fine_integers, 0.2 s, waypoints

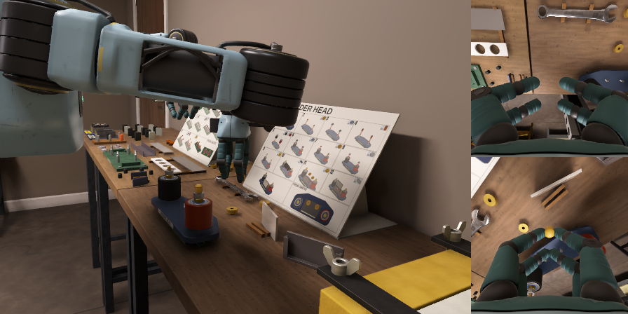R 428 -50 124, 1 -1 -100, -63 -78 0, 10, tips 18 -13 130, 19 13 130, -19 6 128, -19 -7 128. L 423 261 206, 0 -1 -100, 2 -100 1, 24, tips 19 20 109, 19 -20 109, -19 -19 109, -19 20 109. Base. Camera 62 -745 334, 46 86 -21, 88 -47 3
42848,-4975,12359,29555,-10415,132,971,1829,-1263,13029,1857,1328,13050,-1857,611,12785,-1857,-652,12833,42289,26101,20552,31353,248,-5,2366,1861,1986,10918,1857,-2000,10940,-1857,-1947,10910,-1857,1954,10934,0,0,0

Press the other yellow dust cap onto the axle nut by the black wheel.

35893,4539,14678,29637,-10108,40,0,1829,-489,12718,1857,29,12529,-1857,114,12563,-1857,-158,12596,42309,26147,20529,31393,92,32,2394,1860,2013,10917,1857,-2024,10926,-1857,-1978,10821,-1857,1972,10849,9,-34,0
